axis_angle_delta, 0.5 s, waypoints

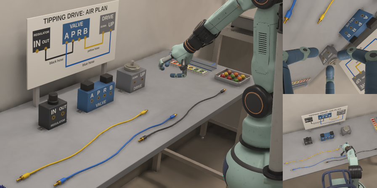R 372 -225 1065, 57 -18 -80, 79 -15 59, 39, tips 0 -33 136, 21 12 133, -21 13 133. Base. Camera 76 1590 1769, 19 -89 -41, -96 -25 9

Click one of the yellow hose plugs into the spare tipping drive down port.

position: 2.9 -0.2 -3.9; rotation: 0.10 -0.21 -0.97 29.7; gripper: 2.6; thumb: 0.0 0.5 -0.3; index: -0.8 -0.5 -0.4; middle: 0.8 -0.5 -0.4
base: 0.0 0.0 0.0
